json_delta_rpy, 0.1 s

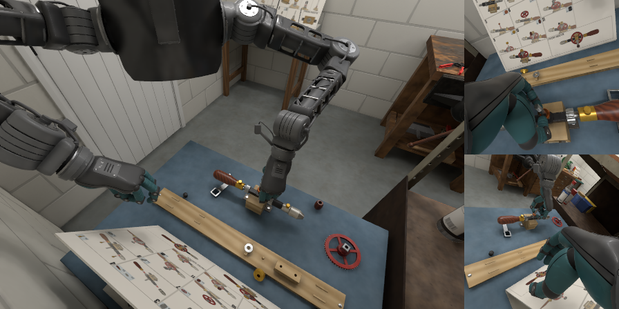R 486 -124 192, 0 0 -100, 18 98 0, 42, tips 15 18 124, 24 76 125, 6 76 125, -10 40 66. L 470 201 73, -18 -8 -98, -90 41 13, 4, tips 18 -32 107, 19 -59 108, 6 -44 67, -10 -42 60. Base. Camera 785 28 614, -66 16 -73, 23 97 1

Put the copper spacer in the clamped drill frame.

{"left": {"position": {"x": 0.1, "y": 0.1, "z": -3.2}, "grip": 0.00}}
